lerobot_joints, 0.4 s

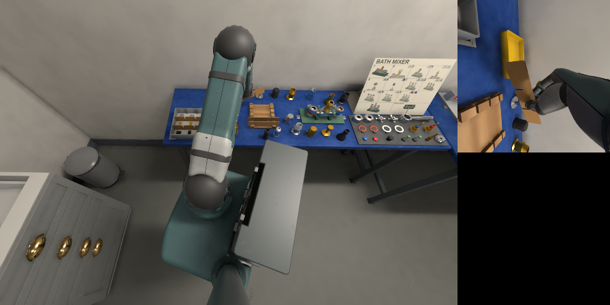R joints 85 50 102 -24 -54, 94 -648 127, -45 -44 -78, 70 -71 0, 0, tips 16 41 124, 22 55 126, 4 55 125. Torso joints 703. Base. Head -71 62. Camera -38 112 856, 15 -44 -88, -95 -33 0
{"j1.pos": 85.5, "j2.pos": 50.4, "j3.pos": 101.5, "j4.pos": -23.6, "j5.pos": -53.5, "grip.pos": 0, "thumb_x.pos": 15.6, "thumb_y.pos": 41.2, "thumb_z.pos": 123.7, "index_x.pos": 21.7, "index_y.pos": 54.9, "index_z.pos": 125.9, "middle_x.pos": 3.5, "middle_y.pos": 55.5, "middle_z.pos": 124.8, "t1.pos": 703.2, "forward.pos": 0.0, "left.pos": 0.0, "turn_left.pos": 0.0, "pan.pos": -71.0, "tilt.pos": 62.1}

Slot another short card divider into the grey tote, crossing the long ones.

{"j1.pos": 85.4, "j2.pos": 50.6, "j3.pos": 101.3, "j4.pos": -23.5, "j5.pos": -53.5, "grip.pos": 0, "thumb_x.pos": 15.9, "thumb_y.pos": 47.7, "thumb_z.pos": 121.7, "index_x.pos": 21.3, "index_y.pos": 50.7, "index_z.pos": 124.5, "middle_x.pos": 4.3, "middle_y.pos": 53.1, "middle_z.pos": 124.0, "t1.pos": 703.2, "forward.pos": -117.5, "left.pos": -10.5, "turn_left.pos": 10.5, "pan.pos": -70.9, "tilt.pos": 62.0}
